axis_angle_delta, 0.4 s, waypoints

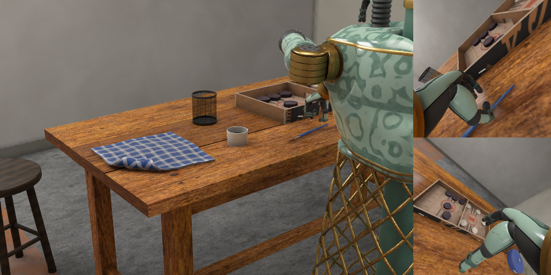R 370 -262 325, 0 0 -100, 99 -17 -1, 81, tips 13 -10 103, 18 89 104, 3 90 105. L 395 -96 24, 2 -6 -100, -96 -27 0, 12, tips 14 -22 91, 14 -57 91, 5 -36 62. Camera -924 923 580, 84 -41 -35, -44 -90 -2

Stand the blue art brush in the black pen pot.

right position: 0.0 0.0 0.0; rotation: 0.97 -0.12 -0.20 0.1
left position: -4.0 7.7 -0.7; rotation: 0.59 0.20 0.78 5.3; gripper: 1.2; thumb: 0.0 0.0 0.0; index: 0.0 0.0 0.0; middle: 0.0 0.0 0.0
